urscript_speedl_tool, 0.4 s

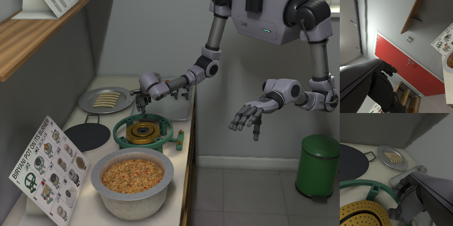R -175 989 1708, -1 100 -7, -33 6 94, 36, tips 15 22 124, 23 72 125, 5 74 125, -11 40 64, -27 39 57. L 221 722 1088, -40 74 -54, 71 62 33, 96, tips 15 12 123, 26 -105 124, 5 -106 125, -16 -106 122, -40 -102 103. Base. Camera 1122, -2 51 86, 100 4 0

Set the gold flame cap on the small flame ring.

speedl(in_tool([-0.136, 0.232, 0.017, -0.05, -0.01, 0.39]), a=5) # right
rq_move(101) # right
set_thumb([0.000, -0.017, 0.000]) # right
set_index([0.001, 0.017, 0.000]) # right
set_middle([0.000, 0.018, 0.000]) # right
set_ring([0.000, 0.000, 0.000]) # right
set_little([0.000, -0.002, 0.004]) # right
speedl(in_tool([0.000, 0.000, 0.000, 0.00, 0.00, 0.00]), a=5) # left
rq_move(0) # left
set_thumb([0.000, 0.000, 0.000]) # left
set_index([0.000, 0.000, 0.000]) # left
set_middle([0.000, 0.000, 0.000]) # left
set_ring([0.000, 0.000, 0.000]) # left
set_little([0.000, 0.000, 0.000]) # left
set_base([0.000, 0.000, 0.000])
